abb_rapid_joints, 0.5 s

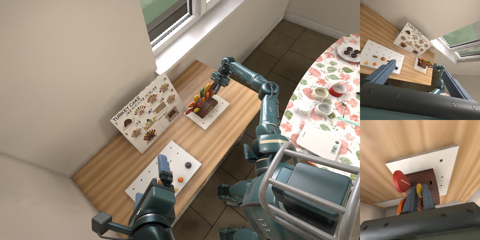R joints 110 108 -112 57 -65 90 -100, 223 -694 88, 33 37 -87, -75 66 0, 13. L joints 130 8 -55 44 -67 95 -144, 449 -24 651, 22 -74 -63, -51 -64 57, 110. Torso joints 377. Base. Camera 338 65 1114, 9 -47 -88, -100 -4 -8
T_ROB_R: MoveAbsJ [110.3,108.2,-111.6,56.8,-64.7,89.6,-100.5], vmax, fine, tool0;
T_ROB_R: g_MoveTo 13.3;
T_ROB_L: MoveAbsJ [129.6,7.9,-55.0,43.9,-67.4,95.3,-144.2], vmax, fine, tool0;
T_ROB_L: g_MoveTo 110.0;
Set_torso [377.3];
Set_base [0.0,0.0,0.0];

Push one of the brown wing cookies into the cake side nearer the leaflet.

T_ROB_R: MoveAbsJ [108.5,108.3,-105.4,55.3,-66.7,93.9,-100.4], vmax, fine, tool0;
T_ROB_R: g_MoveTo 15.2;
Set_base [0.1,0.1,0.0];
